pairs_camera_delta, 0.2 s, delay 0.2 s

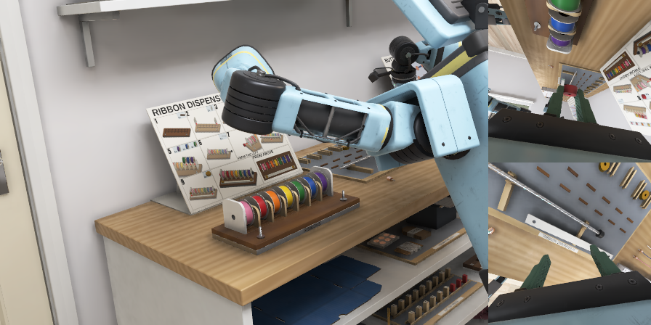R 474 -133 1714, 11 88 46, 4 -47 88, 76. L 123 -103 1424, 57 50 65, -68 -15 72, 23. Base. Camera 523, -8 -96 -28

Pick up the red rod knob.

R: position x=+0 y=+0 z=+0 rotation rx=+0.0 ry=+0.0 rz=+0.0 | L: position x=+0 y=+0 z=+0 grip=-11 | base forward=-19 left=+61 turn_left=+0.0
